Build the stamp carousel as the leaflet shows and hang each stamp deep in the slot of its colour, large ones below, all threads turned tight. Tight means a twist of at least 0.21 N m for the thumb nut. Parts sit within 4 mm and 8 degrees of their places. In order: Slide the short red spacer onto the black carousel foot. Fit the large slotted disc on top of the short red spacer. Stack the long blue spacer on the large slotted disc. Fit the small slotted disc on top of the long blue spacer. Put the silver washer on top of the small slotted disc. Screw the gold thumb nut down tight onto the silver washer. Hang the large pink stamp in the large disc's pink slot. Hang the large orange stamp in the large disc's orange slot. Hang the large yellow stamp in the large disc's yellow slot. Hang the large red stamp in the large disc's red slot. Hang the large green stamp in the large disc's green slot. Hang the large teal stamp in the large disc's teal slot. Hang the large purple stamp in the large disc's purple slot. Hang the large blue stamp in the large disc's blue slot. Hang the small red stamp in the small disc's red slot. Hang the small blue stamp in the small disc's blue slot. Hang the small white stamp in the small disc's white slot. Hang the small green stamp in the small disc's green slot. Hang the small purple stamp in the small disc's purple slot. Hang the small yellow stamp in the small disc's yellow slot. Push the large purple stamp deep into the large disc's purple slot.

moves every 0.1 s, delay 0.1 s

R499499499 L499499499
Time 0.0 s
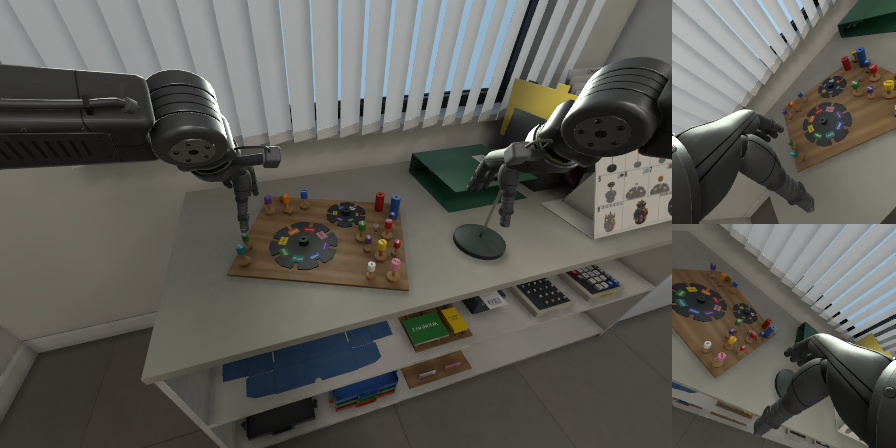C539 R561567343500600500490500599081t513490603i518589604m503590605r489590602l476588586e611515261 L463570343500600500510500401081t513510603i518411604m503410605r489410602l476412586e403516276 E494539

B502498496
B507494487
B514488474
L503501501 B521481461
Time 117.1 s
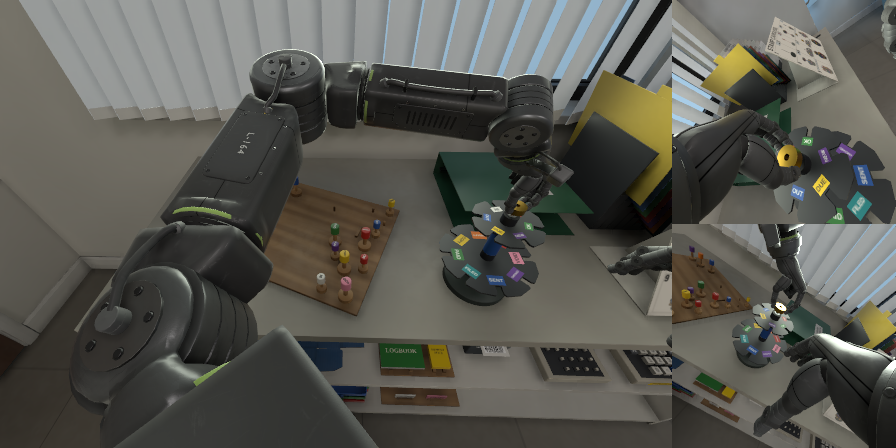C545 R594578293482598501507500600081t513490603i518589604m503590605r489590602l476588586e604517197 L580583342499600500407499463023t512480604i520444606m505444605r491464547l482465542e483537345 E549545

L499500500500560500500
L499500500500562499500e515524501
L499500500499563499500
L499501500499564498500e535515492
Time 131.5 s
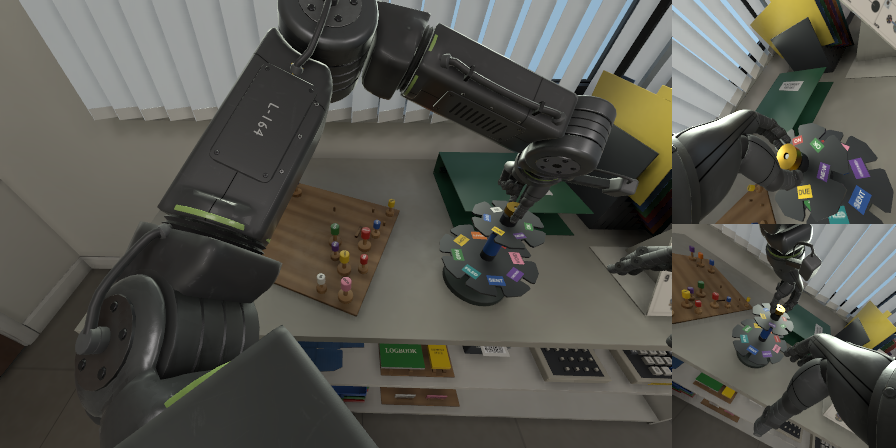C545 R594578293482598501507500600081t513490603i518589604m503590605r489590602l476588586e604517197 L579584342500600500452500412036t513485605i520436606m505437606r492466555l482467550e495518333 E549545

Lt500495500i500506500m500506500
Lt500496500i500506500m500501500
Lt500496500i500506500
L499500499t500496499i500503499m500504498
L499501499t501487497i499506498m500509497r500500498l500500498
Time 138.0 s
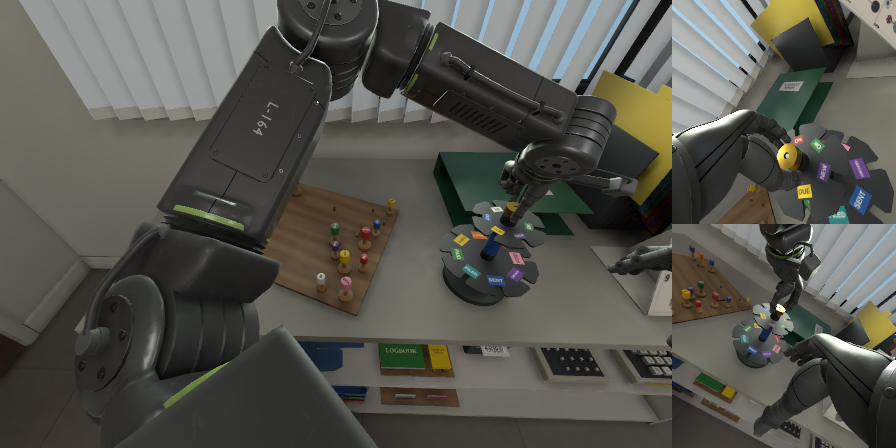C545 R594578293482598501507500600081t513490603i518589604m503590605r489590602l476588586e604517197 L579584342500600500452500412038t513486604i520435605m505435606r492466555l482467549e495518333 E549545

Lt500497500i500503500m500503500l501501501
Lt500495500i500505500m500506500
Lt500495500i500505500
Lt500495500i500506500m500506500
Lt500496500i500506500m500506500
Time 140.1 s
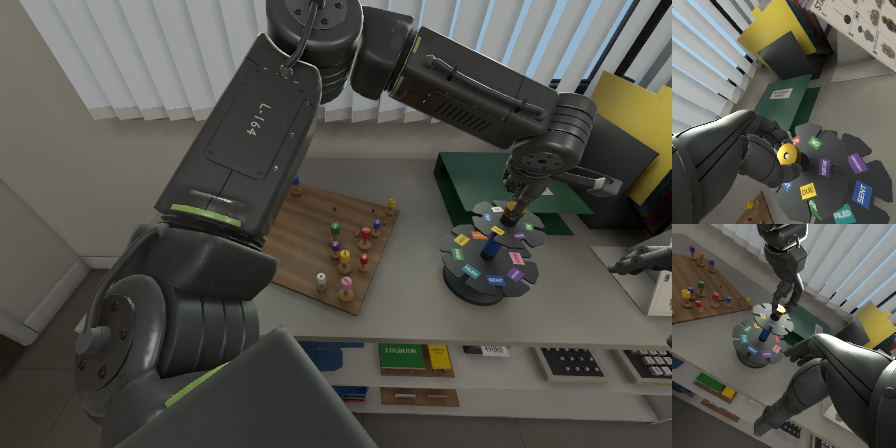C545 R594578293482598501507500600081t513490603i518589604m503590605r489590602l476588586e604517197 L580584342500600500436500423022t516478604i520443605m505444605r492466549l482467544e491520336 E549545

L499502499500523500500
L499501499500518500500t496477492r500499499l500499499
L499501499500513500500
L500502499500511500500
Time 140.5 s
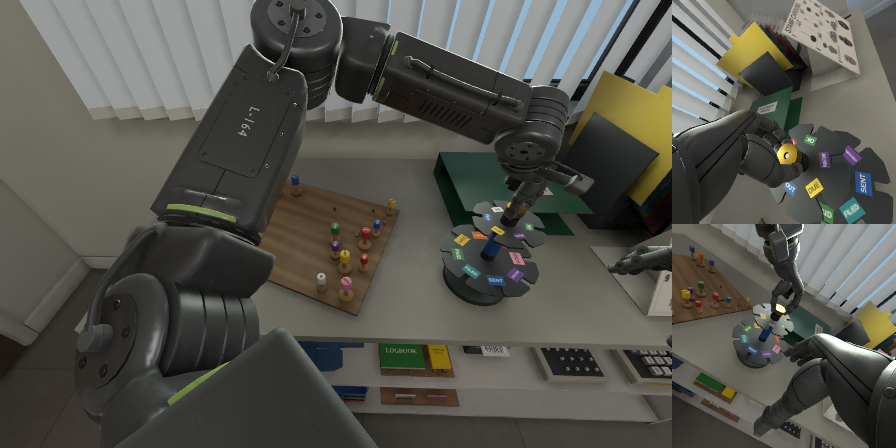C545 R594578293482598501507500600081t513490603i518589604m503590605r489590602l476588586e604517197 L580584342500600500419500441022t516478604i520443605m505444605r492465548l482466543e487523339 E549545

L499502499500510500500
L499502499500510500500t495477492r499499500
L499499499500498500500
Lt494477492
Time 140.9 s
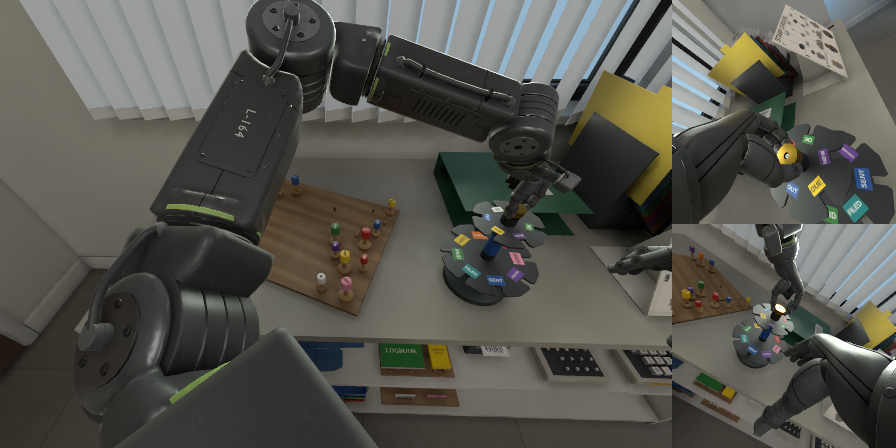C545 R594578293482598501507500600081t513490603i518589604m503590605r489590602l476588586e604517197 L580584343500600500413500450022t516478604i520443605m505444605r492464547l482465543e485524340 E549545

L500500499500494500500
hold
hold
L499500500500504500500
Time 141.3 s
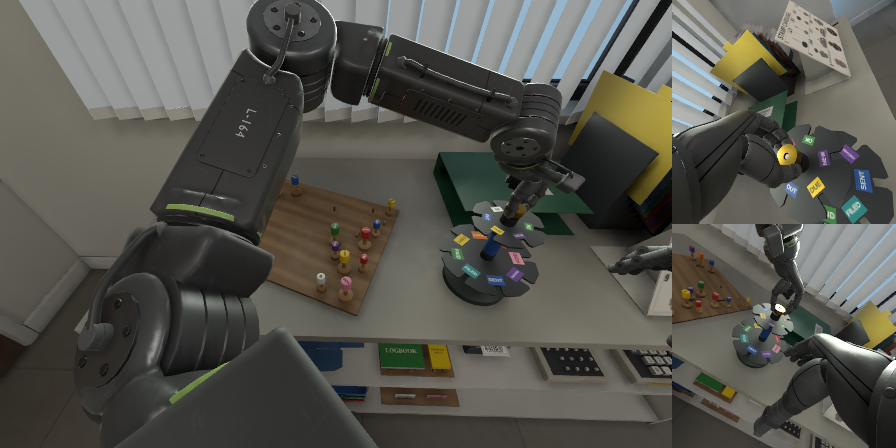C545 R594578293482598501507500600081t513490603i518589604m503590605r489590602l476588586e604517197 L580584342500600500416500446022t514479604i520444605m505444605r491464547l482465543e486524339 E549545

L499501500500511500500t494477492
L499501500500517500500
L499502500500521500500
L499502500500520500500
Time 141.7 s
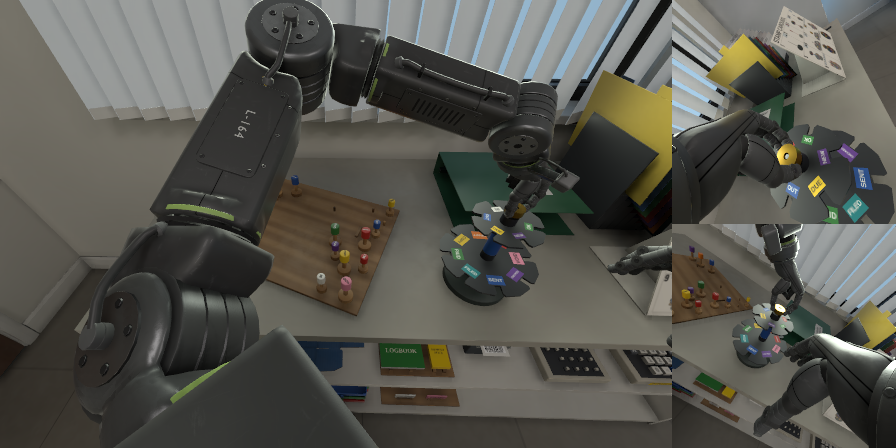C545 R594578293482598501507500600081t513490603i518589604m503590605r489590602l476588586e604517197 L580584343500600500412500453022t514479604i520444605m505444605r491464547l482465543e485525340 E549545

hold
hold
hold
hold
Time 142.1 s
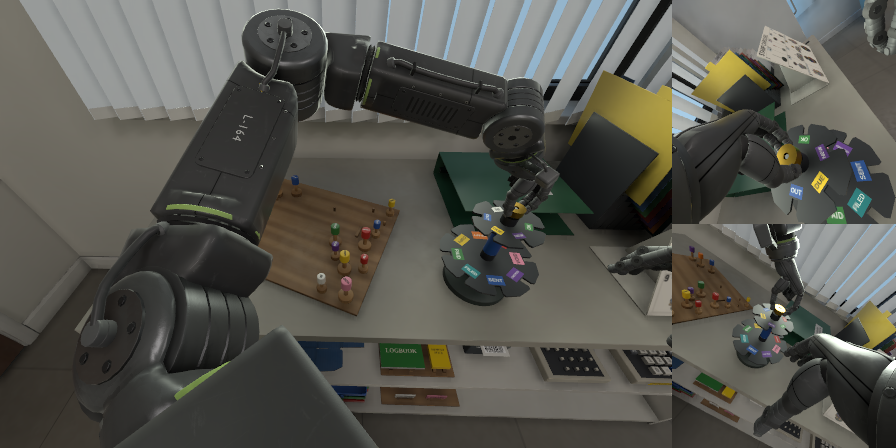C545 R594578293482598501507500600081t513490603i518589604m503590605r489590602l476588586e604517197 L580584343500600500405500468022t515479604i520444605m505444605r491464547l482465543e483527342 E549545

Lt493477492
hold
L499501500500503500500
L499502500500508500500
L499502500500512500500t492477491i499511497m501511496
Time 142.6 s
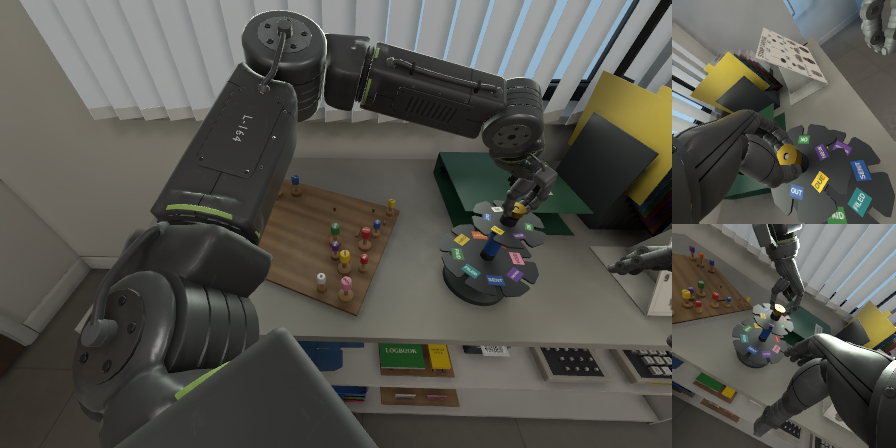C545 R594578293482598501507500600081t513490603i518589604m503590605r489590602l476588586e604517197 L580584343500600500405500470022t514479604i520444605m504444605r491464547l482465543e483528342 E549545

L499502500500515500500
L499502500500514500500
hold
hold
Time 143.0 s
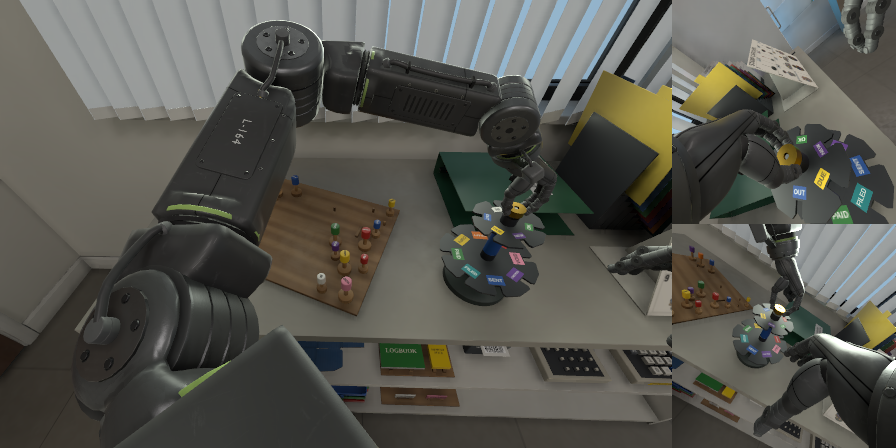C545 R594578293482598501507500600081t513490603i518589604m503590605r489590602l476588586e604517197 L580584343500600500402500482023t514479604i521444605m505444605r491464547l482465543e482530343 E549545

hold
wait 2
L499501500t496483495i499508498m500508497
Lt497494498i500503499m500503499
L499500499t500501500i500499500m500499500
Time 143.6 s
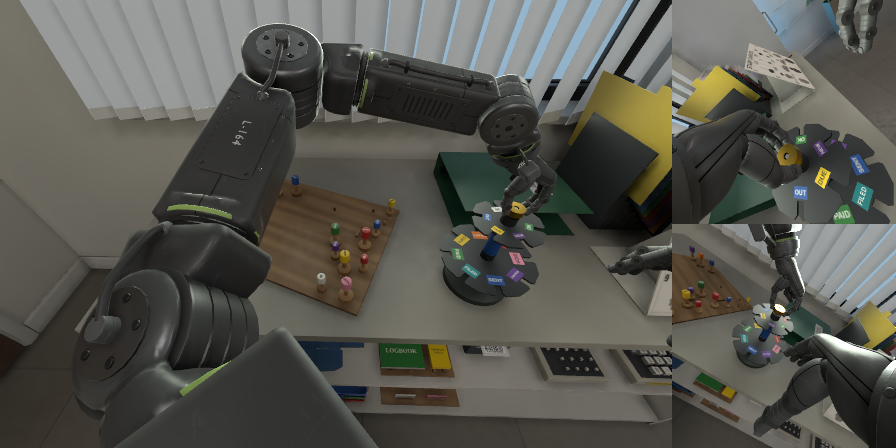C545 R594578293482598501507500600081t513490603i518589604m503590605r489590602l476588586e604517197 L580584343500600500401500484023t515479604i521444605m505444605r491464547l482465543e482531343 E549545

L499499499t499501500i500499500
L499498499t499501500i500498500m500498500
L499496499t499502500i500498500m500498500
L499489499t498505500i500494500m500494500r500501501l500500501
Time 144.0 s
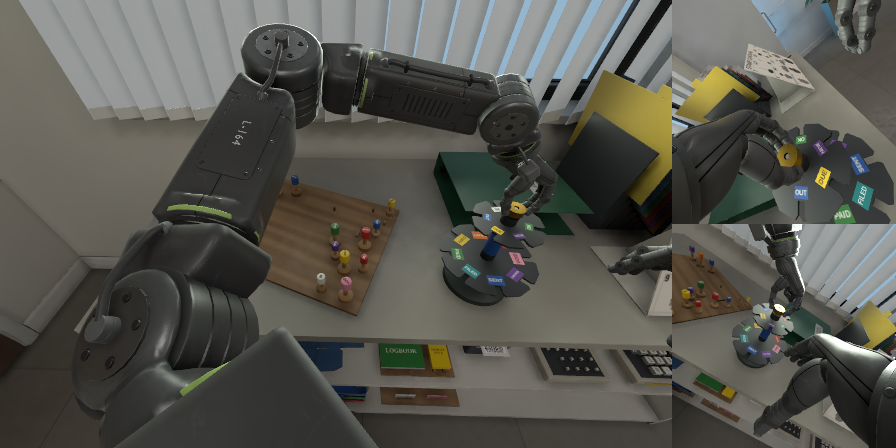C545 R594578293482598501507500600081t513490603i518589604m503590605r489590602l476588586e604517197 L579584342500600500401500485027t516482604i521442605m505442605r491464547l482465543e482531343 E549545

L499481499t497508500i499492500m500492500r500500503
L499476499t498506500r500502505l500501503
L499474499t499503500r500501503l501503504
L499478499r501502503l501501505
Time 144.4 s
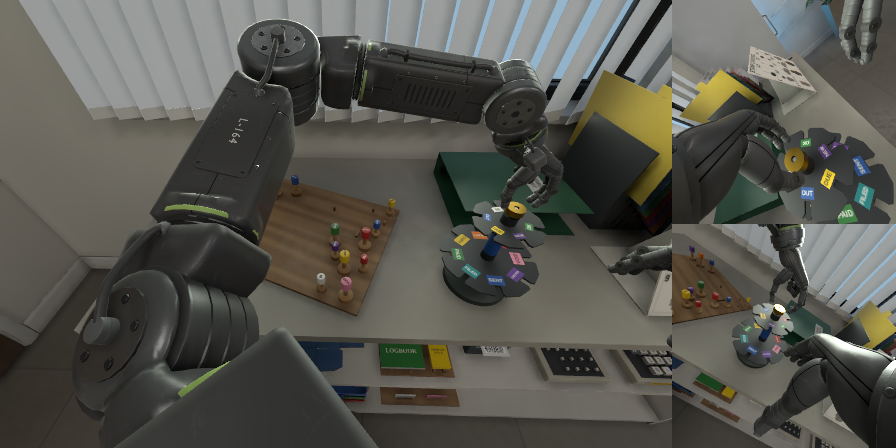C545 R594578293482598501507500600081t513490603i518589604m503590605r489590602l476588586e604517197 L579579342500600500401500485042t513489604i520434605m505434605r491465551l481466545e482530342 E549545

L499484499t500499500r501501503
L500490499
Lr500500502l500500501
hold
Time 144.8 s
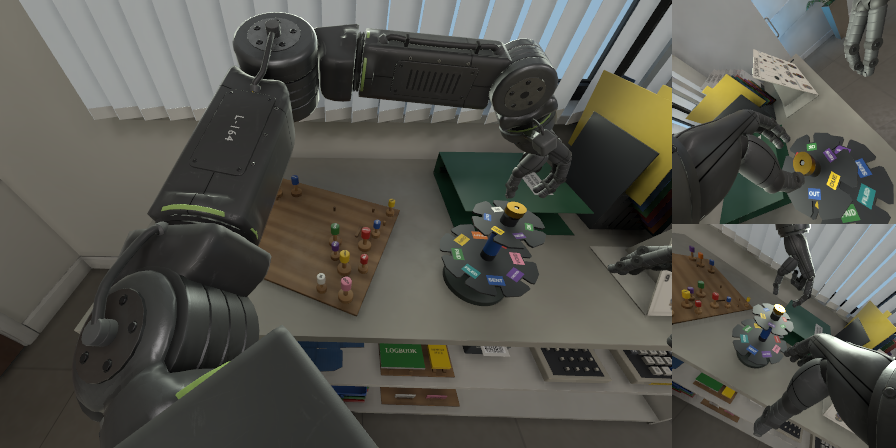C545 R594578293482598501507500600081t513490603i518589604m503590605r489590602l476588586e604517197 L579574342500600500401500485042t513488604i520434605m505433605r492467554l482467549e481528342 E549545

Ll500500501
L499499499l500500501
hold
Lr500500501
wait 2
Ri499500500m500494500r500499500
Ri498500500m500472495r500483501l501493503
Ri496500500m501453477r501456489l503469505
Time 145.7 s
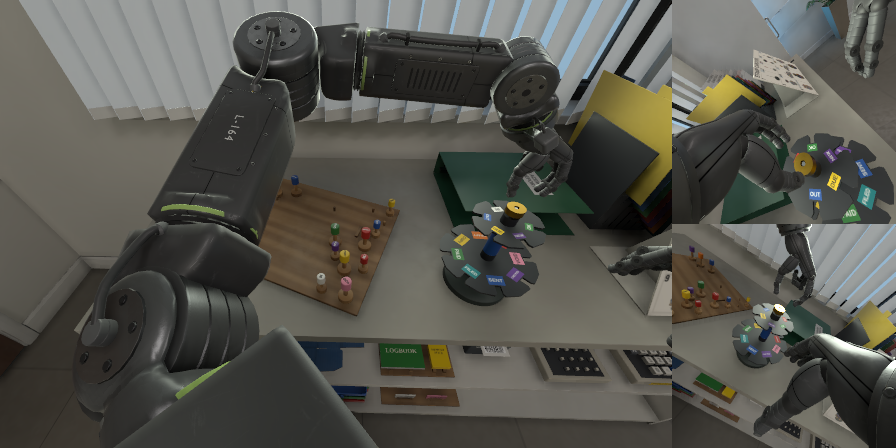C545 R594578293482598501507500600081t513490603i517589604m503586605r490589602l476588586e604517197 L580574342500600500401500485042t513488604i520434605m505433605r492466556l482467550e481528342 E549545

Ri496500500m502457463r502447464l506449489
Rm502476467r502464455l505454464
Rm502493481r501487468l505477460
Rm500498494l501497475
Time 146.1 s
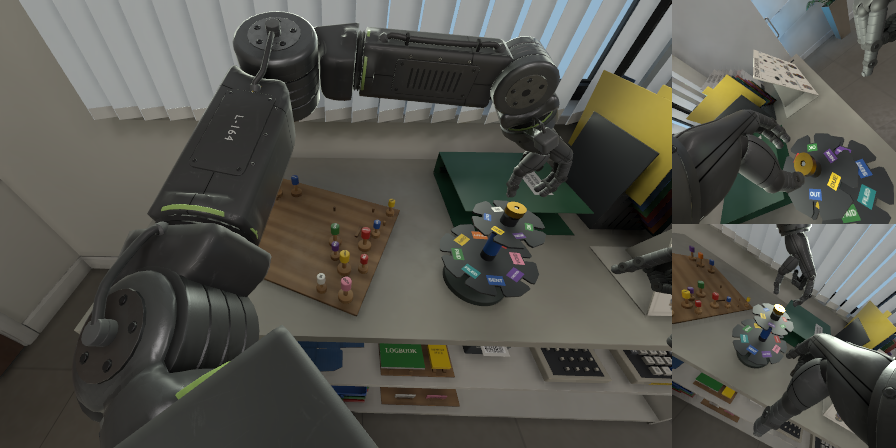C545 R594578293482598501507500600061t513490603i513588604m505538569r491534564l483532566e604517197 L580574342500600500401500485042t513488604i520434605m505433605r492466556l482467550e481528342 E549545

Rm500499495l500500494
Rr500500498l500500498
R501499498
R506497494501501499500
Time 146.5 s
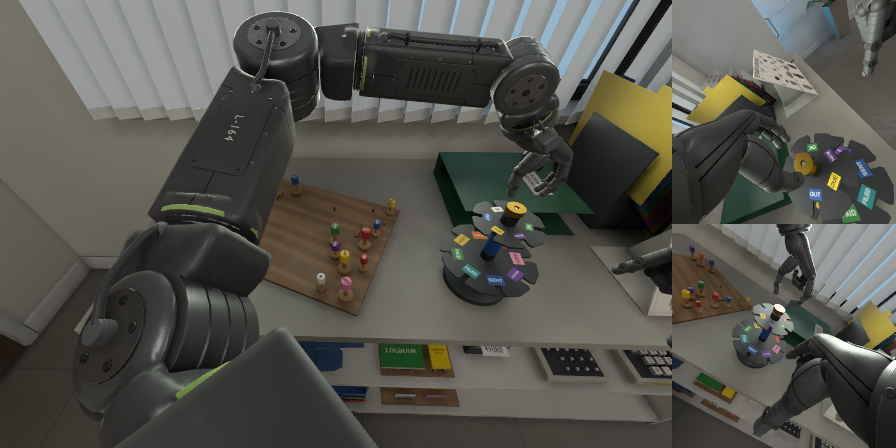C545 R594578293482598501507500600060t513489603i513588604m505536563r491533558l482532551e604517197 L580574342500600500401500485042t513488604i520434605m505433605r492466556l482467550e481528342 E549545

R514494488503503498500r500500498
R523491481504504497500e500499476
R531488473506506497500e499499467
R537485465507507496500e498501457
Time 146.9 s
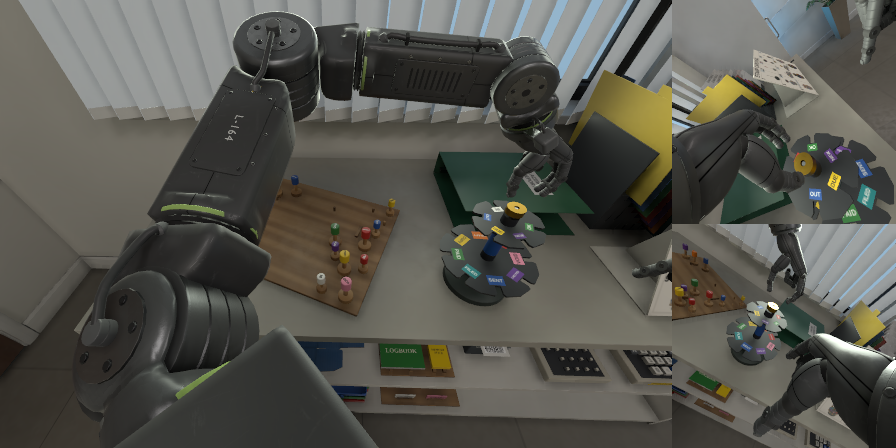C545 R599577290484599504510497599060t513489603i513588604m505536562r491533556l482533550e604517193 L579574342500600500401500485042t513488604i520434605m505433605r492466556l482467550e481528342 E549545

R542483458509509496500e496505448
R544483451511510496500e494510440 Le501498499
R543484445513510496500e491518433
R539487441516510497500e488526429
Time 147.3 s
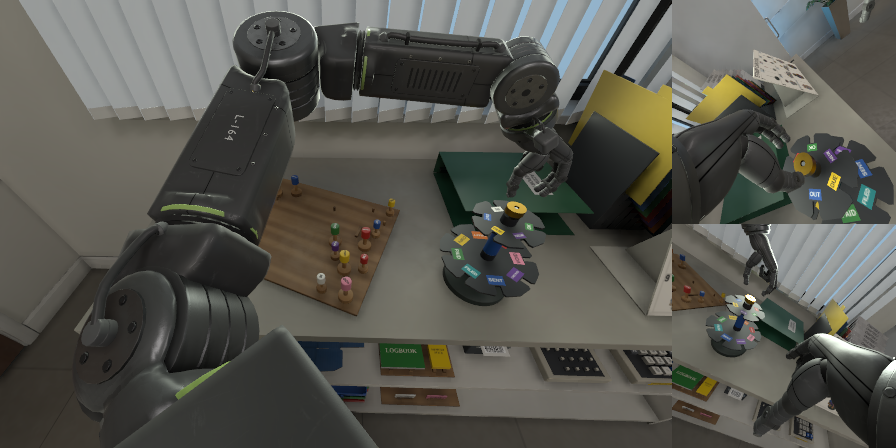C545 R612572277489598516519487597060t513489603i513588604m505536562r491533556l482533550e603518177 L579574342500600500401500485042t513488604i520434605m505433605r492466556l482467550e481528342 E549545

R532490440518510498500e485537427
R523495443521509500500e483550429
R512499450524507501500e481563434
R502503460527504503500e480576443
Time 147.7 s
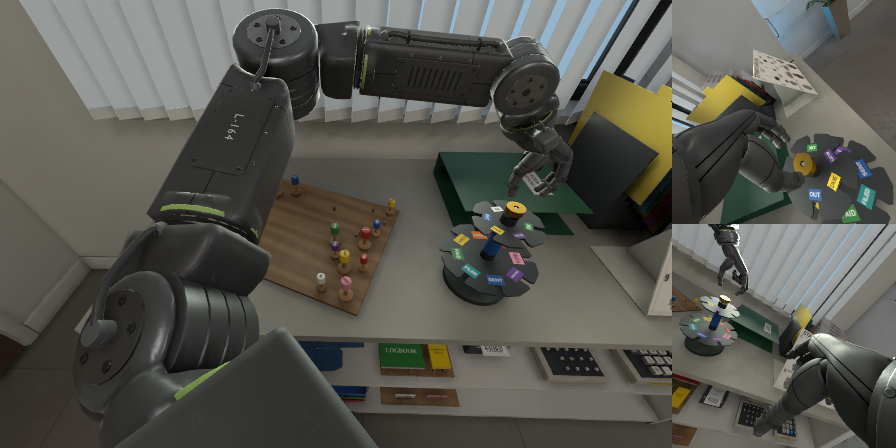C545 R622568260494593536529467590060t513489603i513588604m505536562r491533556l482533550e599528155 L580574343500600500401500485042t513488604i520434605m505433605r492466556l482467550e481527342 E549545

R494506472528503505500
R493510484523502508500e486584475 Le502501500
R496514494515502512500e493575493
R497517505508500515500e501560507
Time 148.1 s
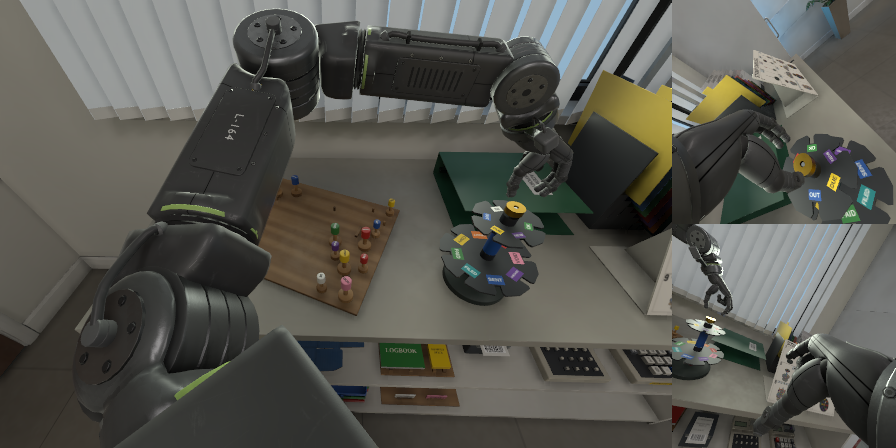C545 R623570252491580560535446577060t513489603i513588604m505536562r491533556l482533550e593553139 L580574343500600500401500485042t513488604i520434605m505433605r492466556l482467550e482527342 E549545

R495519516503497516500e509551520
R490519526499494516500e516544531
R483516536497491514500e521538540
R476512544494488512500e525529548
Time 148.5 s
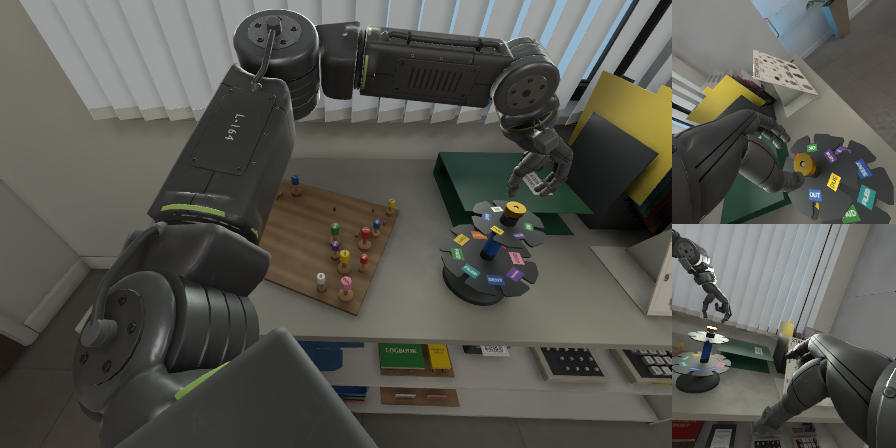C545 R621576256476574562542450576060t513489603i513588604m505536562r491533556l482533550e594570143 L580574343500600500401500485042t513488604i520434605m505433605r492466556l482467550e482527342 E549545

R470508550492486509500e528519554
R466504553489484505500e530508559
R463501552487484501500e529498560
R461499549485484497500e528486561
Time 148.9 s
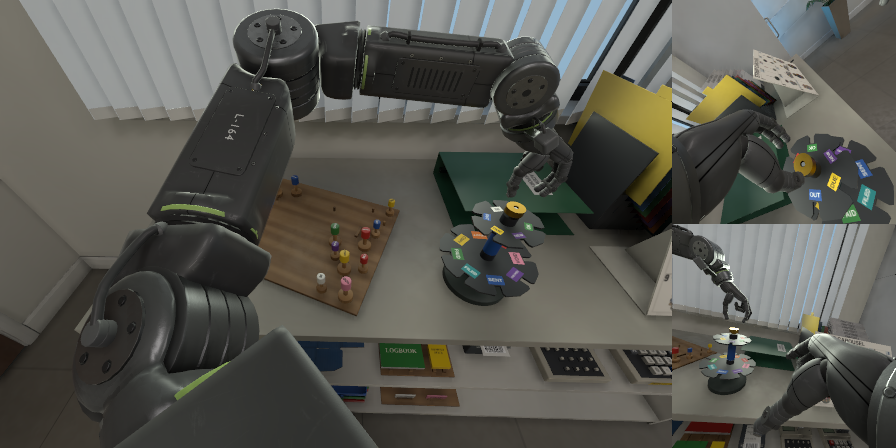C545 R612579271460576551534461585060t513489603i513588604m505536562r491533556l482533550e602578158 L580574343500600500401500485042t513488604i520434605m505433605r492466556l482467550e482527342 E549545

R462498545484486494500e524480557
R465497539483487491500e521472556
R469497533483489489500e517467551
R474497528483492487500e513464547
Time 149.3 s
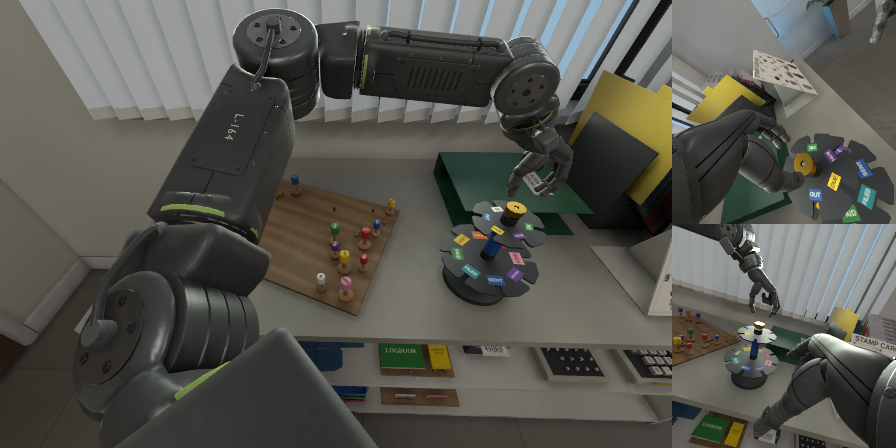C545 R600579284458585531518475595060t513489603i513588604m505536562r491533556l482533550e610573176 L580574342500600500401500485042t513488604i520434605m505433605r492466556l482467550e481527342 E549545

R479497522484494486500e509463542
R485496517486496486500e506463535
R489496513487497486500e503464530 Le503502500
R493496509489498487500e502469524
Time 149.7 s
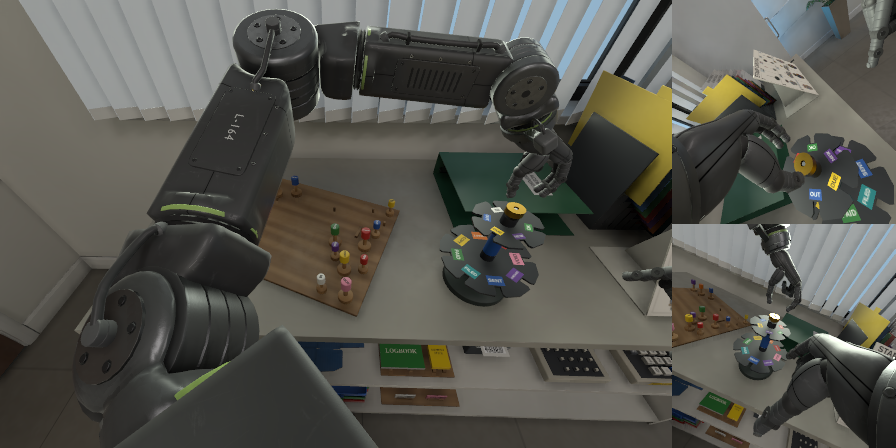C545 R594579291471595511508491599060t513489603i513588604m505536562r491533556l482533550e614560191 L579574342500600500401500485042t513488604i520434605m505433605r492466556l482467550e481527342 E549545

R496497506491499489500e500473520 Le502501500
R498497504493500491500e499478516
R499498502495500494500
R499498501497500496500
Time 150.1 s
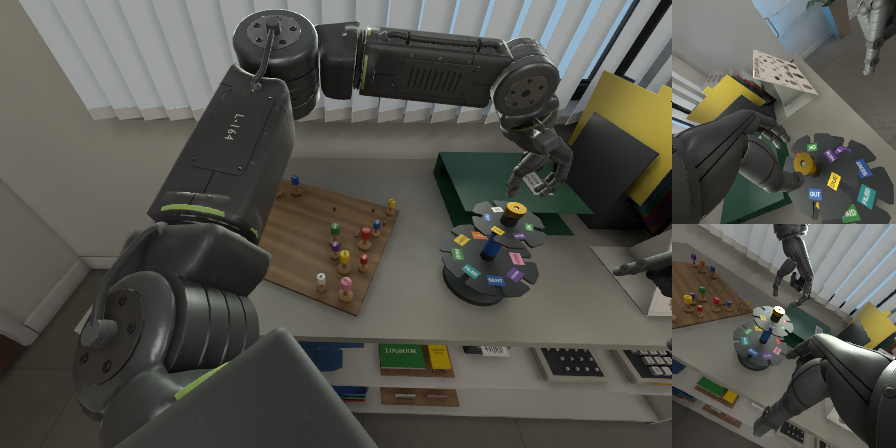C545 R594578293480598503507499600060t513489603i513588604m505536562r491533556l482533550e614553196 L579574342500600500401500485042t513488604i520434605m505433605r492466556l482467550e481527342 E549545

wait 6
R499499500
hold
hold
hold
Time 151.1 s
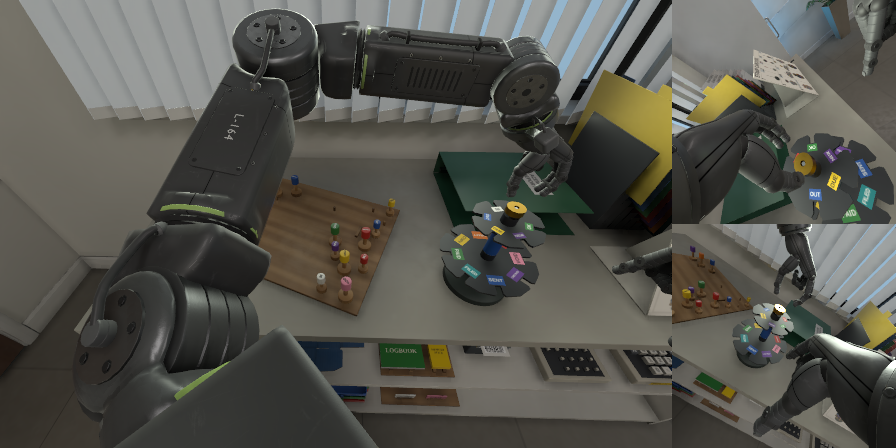C545 R594578293483598501507500600060t513489603i513588604m505536562r491533556l482533550e613551197 L579574342500600500401500485042t513488604i520434605m505433605r492466556l482467550e481527342 E549545

R479504507t500504501i500496501 L479499510499496499500
R460510515500499501500t500509501i500490501 L460499521498492498500
R443516522500498501500t500512501i500488501 L442501531496489498500e443509508
R436520525500497502500t500513500i500491499 L434504535496488498500e438513506
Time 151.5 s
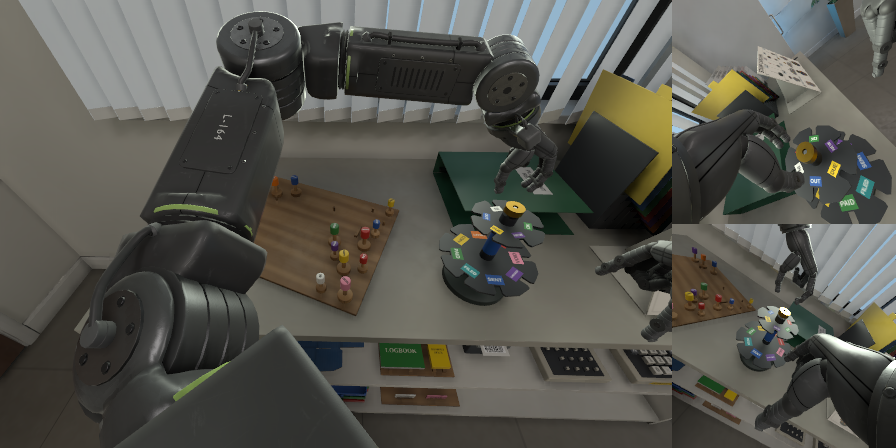C545 R587580296482598501506501600050t513496604i513580606m505536562r491533556l482533550e613551200 L573574346501600499402501481042t513488604i520433605m505433605r492466556l482467550e476528343 E549545

R435524526501497502500t500512500i500491499 L432506536496488498500e438518503
R435526525501497502500t500511500i500491500 L433508536496487498500e437521499
R435526525501497502500t500511500i500489500m500500499r500501499l500500499 L433509536495487498500
R435526524501497502500t500501500i500498500m500501500l500501500 L433509536495487498500
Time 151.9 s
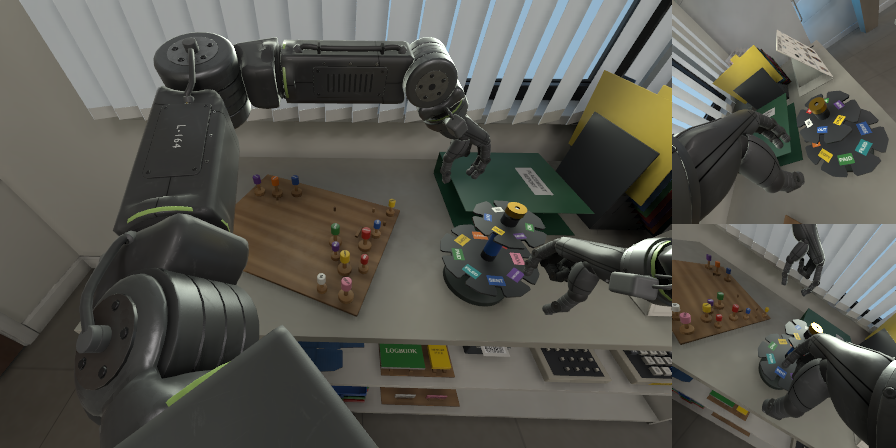C545 R568587304480598500503501600029t513510605i513568605m505536562r491533556l482533550e611553212 L553576357504600495405503468042t513488604i520433605m505433605r492466556l482467550e457533344 E549545

R435526525501497502500t500501500i500497500m500501500l501500500 L432510536496487498500
R436526524500497502500i500502500m500500501l500500501e476513548 L432510535496487499500
R436526524500497502500r500500501e472512549 L433510535496487499500
R436526524501497502500 L433509535496487499500
